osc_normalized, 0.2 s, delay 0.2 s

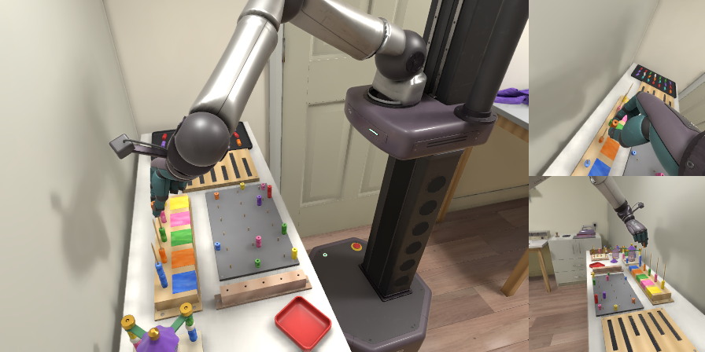R 672 165 182, 34 3 -94, 9 -100 0, 1, tips 15 35 125, 16 58 126, 7 45 64, -10 42 58, -22 42 52. Base. Camera 614 699 611, -23 -78 -59, -96 29 -1

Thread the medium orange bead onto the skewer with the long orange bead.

[0.001, -0.001, -0.024, 0.000, 0.000, 0.000, 1.00, 0.000, 0.000, 0.000, 0.000, 0.000, 0.000, 0.000, 0.000, 0.000, 0.000, 0.000, 0.000, 0.000, 0.000, 0.000, 0.000, 0.000, 0.000]
